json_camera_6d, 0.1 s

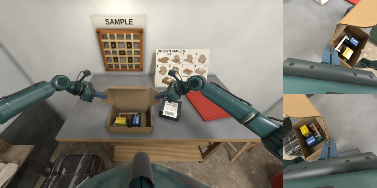R 90 14 600, -68 29 68, 41 -61 68, 2. L -200 12 603, 66 27 70, 46 59 -66, 2. Base. Head 0 42. Camera 1426, 0 -74 -67
{"right": {"position": [0.090, 0.014, 0.600], "rotation": [-0.609, -0.738, -0.291, 0.414, -0.609, 0.677], "gripper": 0.002}, "left": {"position": [-0.200, 0.012, 0.603], "rotation": [0.594, -0.761, -0.263, 0.462, 0.590, -0.662], "gripper": 0.002}, "base": [0.000, 0.000, 0.000], "head": [-0.001, 0.735]}

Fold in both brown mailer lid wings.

{"right": {"position": [0.085, 0.021, 0.594], "rotation": [-0.531, -0.828, -0.178, 0.618, -0.523, 0.587], "gripper": 0.000}, "left": {"position": [-0.194, 0.019, 0.598], "rotation": [0.511, -0.846, -0.154, 0.654, 0.498, -0.569], "gripper": 0.000}, "base": [0.000, 0.000, 0.000], "head": [0.000, 0.735]}
